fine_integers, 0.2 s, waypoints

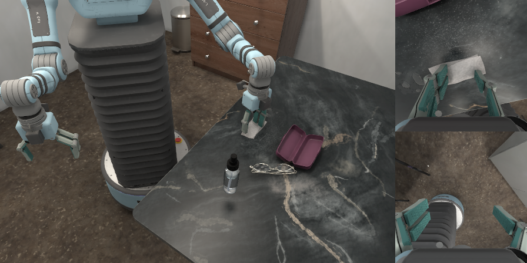R 454 -212 809, 0 0 -100, 0 -100 0, 120. L 376 418 759, 0 0 -100, 47 -88 0, 56. Camera 1059 118 1449, -70 11 -71, 17 99 -1
45409,-21213,80928,31415,-2,18,11995,37620,41804,75879,30445,7670,-47,5562

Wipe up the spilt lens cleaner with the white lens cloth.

45461,-21164,80957,31414,-3,10,11999,37819,41771,76279,30361,7644,-72,4565
